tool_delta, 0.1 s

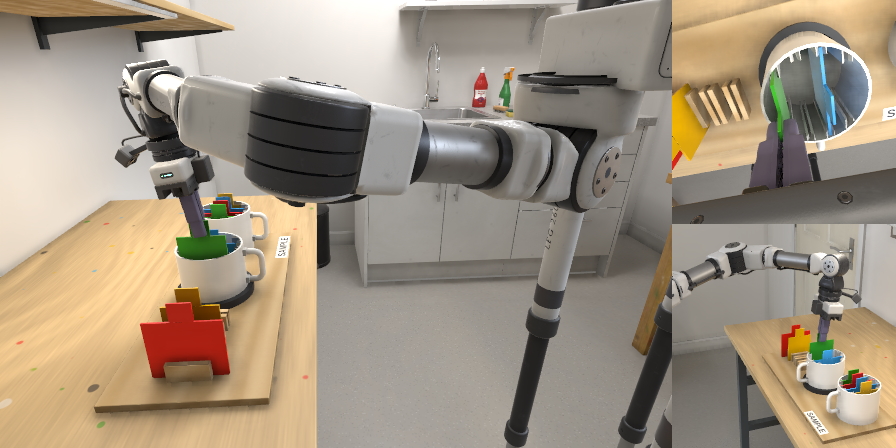R -229 256 600, 14 99 0, -5 1 100, 2. Base. Camera 412, -1 39 92, 100 2 0

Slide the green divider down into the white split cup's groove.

R504499526500501500498 B500500500
